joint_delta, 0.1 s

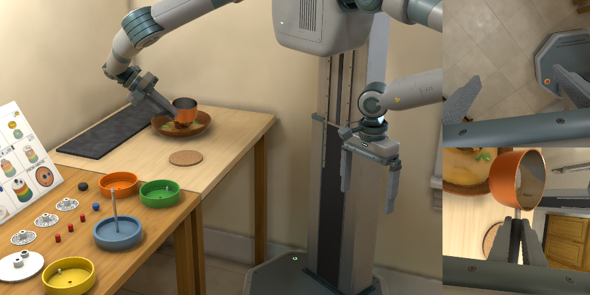R joints 77 2 125 91 -114 -85 58, 309 -439 132, -57 46 -68, -32 64 70, 17. L joints 1 84 -45 141 49 -69 62, 266 405 153, 0 0 -100, 0 -100 0, 128. Torso joints 902. Base. Camera 1279 1197 877, -53 -74 -42, -80 59 -3

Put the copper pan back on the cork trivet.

R511398512507475510479483 L499501500500499502500500 B500500500
